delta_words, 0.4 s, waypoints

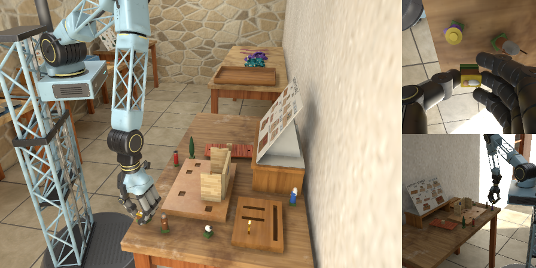R -219 696 797, 6 100 -2, 92 -7 -38, 23, tips 0 -22 175, 30 18 176, 0 25 178, -30 18 176. Camera 789, -1 45 90, 100 2 0

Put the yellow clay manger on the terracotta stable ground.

R right 70 up 88 away 75 tipnear 1 cw 24 close 15t500506498i500500500m500491498r500500500
